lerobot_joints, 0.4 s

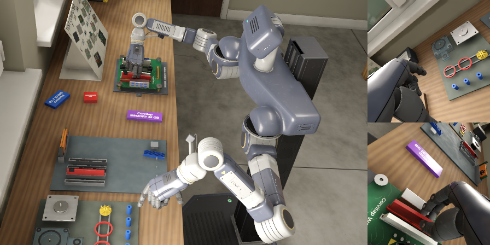R joints 83 77 -75 66 109 -100 -97, 400 -476 72, 8 -3 -100, 15 99 -2, 2, tips 16 37 124, 24 54 125, 6 55 125, -10 43 56, -22 42 51. L joints 80 83 -47 102 80 -97 15, 431 395 251, 1 1 -100, -100 0 -1, 72, tips 15 13 123, 15 -106 123, 6 -43 74, -10 -40 66, -21 -39 59. Torso joints 462. Base. Camera 629 1199 1293, -21 -72 -66, -98 18 11
{"right_j1.pos": 83.2, "right_j2.pos": 77.4, "right_j3.pos": -74.9, "right_j4.pos": 66.4, "right_j5.pos": 108.8, "right_j6.pos": -99.6, "right_j7.pos": -97.1, "right_grip.pos": 2, "right_thumb_x.pos": 15.6, "right_thumb_y.pos": 37.5, "right_thumb_z.pos": 124.2, "right_index_x.pos": 24.4, "right_index_y.pos": 54.0, "right_index_z.pos": 125.4, "right_middle_x.pos": 5.7, "right_middle_y.pos": 54.6, "right_middle_z.pos": 124.6, "right_ring_x.pos": -10.5, "right_ring_y.pos": 42.8, "right_ring_z.pos": 55.9, "right_little_x.pos": -22.2, "right_little_y.pos": 42.2, "right_little_z.pos": 50.9, "left_j1.pos": 80.3, "left_j2.pos": 83.3, "left_j3.pos": -47.4, "left_j4.pos": 102.5, "left_j5.pos": 79.7, "left_j6.pos": -97.3, "left_j7.pos": 14.8, "left_grip.pos": 75, "left_thumb_x.pos": 15.1, "left_thumb_y.pos": 12.6, "left_thumb_z.pos": 122.8, "left_index_x.pos": 15.5, "left_index_y.pos": -105.6, "left_index_z.pos": 123.4, "left_middle_x.pos": 6.2, "left_middle_y.pos": -43.4, "left_middle_z.pos": 74.0, "left_ring_x.pos": -9.7, "left_ring_y.pos": -40.3, "left_ring_z.pos": 65.6, "left_little_x.pos": -21.4, "left_little_y.pos": -38.8, "left_little_z.pos": 59.3, "t1.pos": 462.4, "forward.pos": 0.0, "left.pos": 0.0, "turn_left.pos": 0.0}

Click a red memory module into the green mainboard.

{"right_j1.pos": 83.1, "right_j2.pos": 78.2, "right_j3.pos": -74.0, "right_j4.pos": 66.7, "right_j5.pos": 109.3, "right_j6.pos": -100.4, "right_j7.pos": -96.3, "right_grip.pos": 0, "right_thumb_x.pos": 17.7, "right_thumb_y.pos": 54.6, "right_thumb_z.pos": 118.0, "right_index_x.pos": 21.9, "right_index_y.pos": 44.5, "right_index_z.pos": 121.5, "right_middle_x.pos": 5.3, "right_middle_y.pos": 47.1, "right_middle_z.pos": 120.9, "right_ring_x.pos": -10.6, "right_ring_y.pos": 43.0, "right_ring_z.pos": 55.8, "right_little_x.pos": -21.8, "right_little_y.pos": 42.3, "right_little_z.pos": 50.9, "left_j1.pos": 80.4, "left_j2.pos": 83.3, "left_j3.pos": -47.3, "left_j4.pos": 102.5, "left_j5.pos": 79.7, "left_j6.pos": -97.3, "left_j7.pos": 14.8, "left_grip.pos": 75, "left_thumb_x.pos": 15.5, "left_thumb_y.pos": 12.4, "left_thumb_z.pos": 123.0, "left_index_x.pos": 15.4, "left_index_y.pos": -106.1, "left_index_z.pos": 123.5, "left_middle_x.pos": 6.3, "left_middle_y.pos": -43.4, "left_middle_z.pos": 74.1, "left_ring_x.pos": -9.7, "left_ring_y.pos": -40.3, "left_ring_z.pos": 65.7, "left_little_x.pos": -20.9, "left_little_y.pos": -38.9, "left_little_z.pos": 58.5, "t1.pos": 462.4, "forward.pos": 0.0, "left.pos": 0.0, "turn_left.pos": 0.0}
